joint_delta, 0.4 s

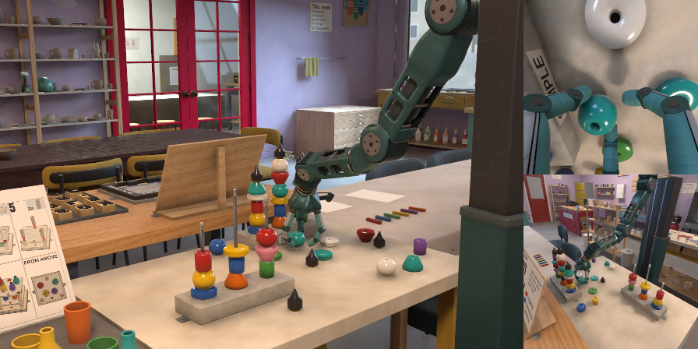R joints -12 27 51 -31 -45 -127, 580 73 30, 5 4 -100, -92 40 -3, 48, tips 0 -36 152, 22 12 149, -31 18 152. Torso joints 783. Base. Camera -886 930 549, 88 -44 -19, -45 -89 -1

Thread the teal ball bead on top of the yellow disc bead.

R440422766553324413484t500509498i498499499m510494497 B500500500
